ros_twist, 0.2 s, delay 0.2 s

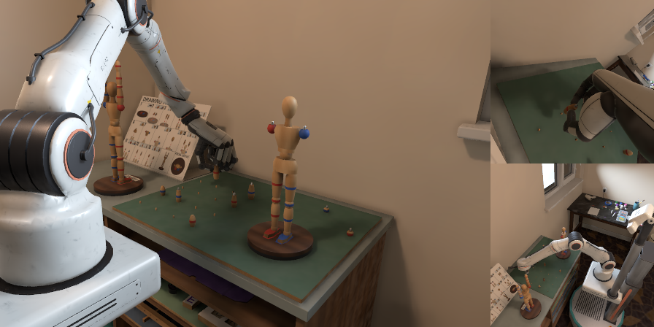R 695 209 65, 0 0 -100, 49 -87 0, 3, tips 24 48 154, 26 82 156, 9 64 89, -14 60 80, -31 59 72. Base. Camera -158 -517 435, 78 56 -29, 59 -81 4

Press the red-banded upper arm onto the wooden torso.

twist: {linear: {x: -0.048, y: -0.080, z: 0.131}, angular: {x: 0.00, y: 0.00, z: -0.45}}
gripper: {position: 0.000}
thumb: {thumb_x: 0.000, thumb_y: 0.000, thumb_z: 0.000}
index: {index_x: 0.000, index_y: 0.000, index_z: 0.000}
middle: {middle_x: 0.000, middle_y: 0.000, middle_z: 0.000}
ring: {ring_x: 0.000, ring_y: 0.000, ring_z: 0.000}
little: {little_x: 0.000, little_y: 0.000, little_z: 0.000}
cmd_vel: {linear: {x: 0.000, y: 0.000}, angular: {z: 0.00}}
